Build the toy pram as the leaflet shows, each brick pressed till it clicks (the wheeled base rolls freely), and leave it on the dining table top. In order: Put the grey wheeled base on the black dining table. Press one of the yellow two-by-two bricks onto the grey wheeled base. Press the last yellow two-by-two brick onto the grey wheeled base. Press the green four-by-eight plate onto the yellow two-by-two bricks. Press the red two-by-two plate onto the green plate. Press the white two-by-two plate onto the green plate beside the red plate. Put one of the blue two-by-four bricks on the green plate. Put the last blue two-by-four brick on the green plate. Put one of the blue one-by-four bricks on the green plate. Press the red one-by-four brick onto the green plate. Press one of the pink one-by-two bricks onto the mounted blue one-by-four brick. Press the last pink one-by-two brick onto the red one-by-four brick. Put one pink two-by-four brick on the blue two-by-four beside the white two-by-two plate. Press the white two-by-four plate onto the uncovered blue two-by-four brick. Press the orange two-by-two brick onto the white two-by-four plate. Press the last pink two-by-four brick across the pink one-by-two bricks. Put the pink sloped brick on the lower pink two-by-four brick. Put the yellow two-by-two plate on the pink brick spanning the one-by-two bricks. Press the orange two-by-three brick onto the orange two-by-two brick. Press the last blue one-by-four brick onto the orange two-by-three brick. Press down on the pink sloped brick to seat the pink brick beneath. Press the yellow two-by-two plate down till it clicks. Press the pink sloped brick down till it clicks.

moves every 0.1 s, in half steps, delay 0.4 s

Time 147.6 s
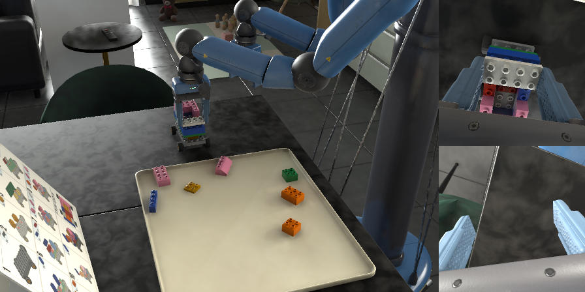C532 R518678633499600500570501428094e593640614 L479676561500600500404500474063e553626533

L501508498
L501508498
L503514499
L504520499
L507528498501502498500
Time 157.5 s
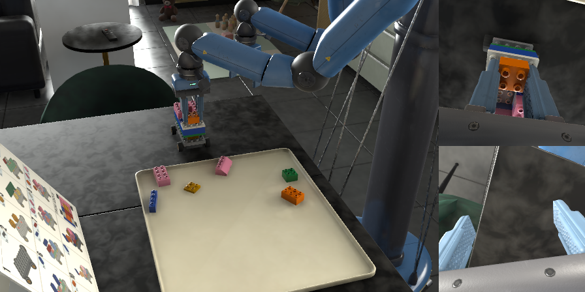C532 R518678633499600500570501428094e594640614 L479673561500600500404500473030e552626533

L503514499
L505518497
L505522497
L505522497501500498500
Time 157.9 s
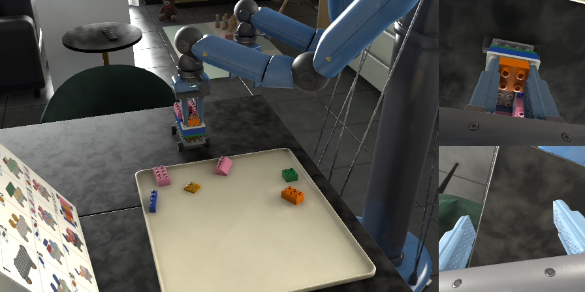C532 R518678633499600500570501428094e593640614 L479675561500600500404500473030e553626533

hold
L503510499
L502502501
L502500501
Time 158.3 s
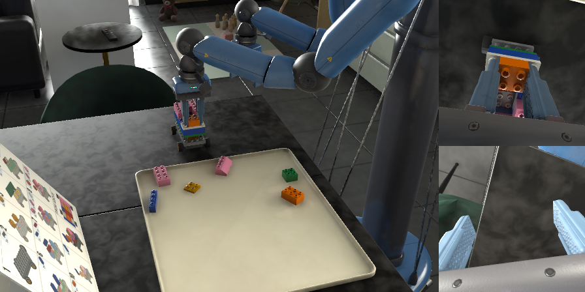C532 R518678633499600500570501428094e594640614 L479676561499600500404499473030e553626533

hold
hold
hold
hold
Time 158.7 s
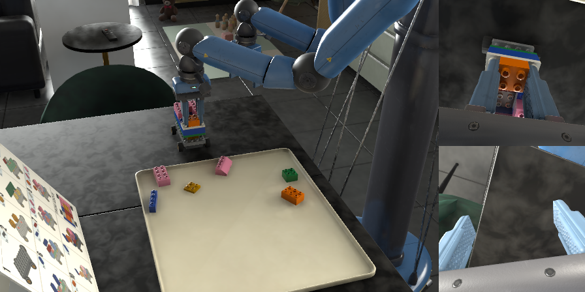C532 R518679633499600500570501428094e594640614 L479676561500600500404500473030e553626533

L500500500
L500500500500500500510
hold
hold
